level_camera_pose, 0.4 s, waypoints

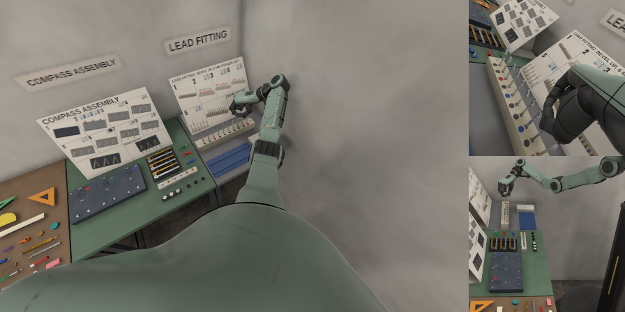R 19 618 670, -23 97 4, -92 -23 31, 0, tips 22 50 128, 26 62 130, 8 54 76, -14 52 68. Base. Head 14 56. Camera 1532, 0 83 56, 100 0 0
R505655417477597504408477531000t500500500i500500500m500500500r500500500 B500500500 E500500

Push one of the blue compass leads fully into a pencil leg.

R504657417477597504408477531000t504521485i504480486 E499500
